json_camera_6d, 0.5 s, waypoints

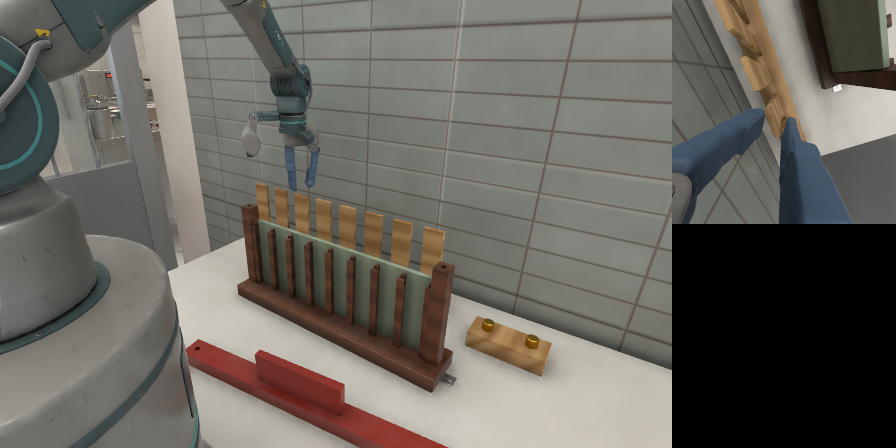R -102 -100 988, 1 92 40, -96 12 -26, 25. Base. Camera 534, 0 -92 -40
{"arm": {"position": [-0.102, -0.100, 0.988], "rotation": [0.283, 0.381, -0.880, -0.959, 0.117, -0.258], "gripper": 0.025}, "base": [0.000, 0.000, 0.000]}

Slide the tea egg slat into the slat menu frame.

{"arm": {"position": [-0.098, -0.099, 0.993], "rotation": [0.770, 0.255, -0.584, -0.638, 0.306, -0.707], "gripper": 0.025}, "base": [0.000, 0.000, 0.000]}
